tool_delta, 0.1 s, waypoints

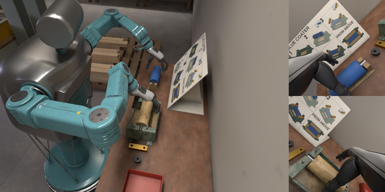R 17 653 618, 0 100 0, 98 0 -20, 94, tips 15 -8 124, 23 101 126, 7 101 125. L 84 670 960, -1 100 0, -98 -1 20, 92, tips 15 7 124, 23 -97 127, 6 -101 125. Base. Camera 767, 1 68 73, 100 -2 0

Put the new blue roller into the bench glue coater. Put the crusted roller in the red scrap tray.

R500500521500500500485t500510500i500492500m500490500 L500500523501500499487t500490500i500503499m500511500 B500500500
